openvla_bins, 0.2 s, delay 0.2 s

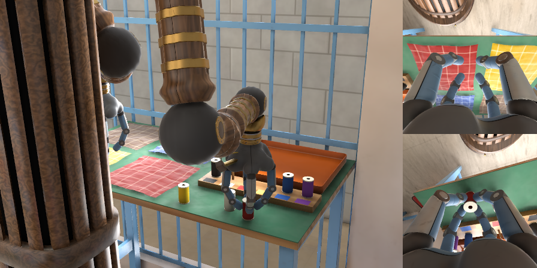R 128 188 1250, 2 94 33, 1 -33 94, 25, tips 0 -22 178, 24 0 178, 0 23 179, -21 0 178. L -308 42 1484, 2 94 33, -97 10 -23, 47, tips 0 33 178, 33 0 179, 0 -33 179, -34 0 179. Base. Camera 618, -2 -94 -33

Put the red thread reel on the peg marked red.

128 120 125 128 128 128 14 128 128 128 128 128 128 128 128 128 128 128 128 128 128 128 128 128 128 61 128 128 128 128 128 128 128 128 128 128 128 128 128 128 128
